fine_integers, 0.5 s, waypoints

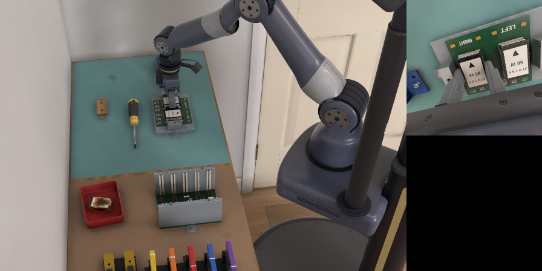R 591 48 34, 0 0 -100, -65 76 0, 36. Base. Camera -256 1214 1245, 38 -61 -69, -85 -53 0
59057,4814,3437,-10841,29452,-40,3592,0,0,0

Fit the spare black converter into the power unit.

58991,4870,3173,-10821,29398,120,5092,4,3,1
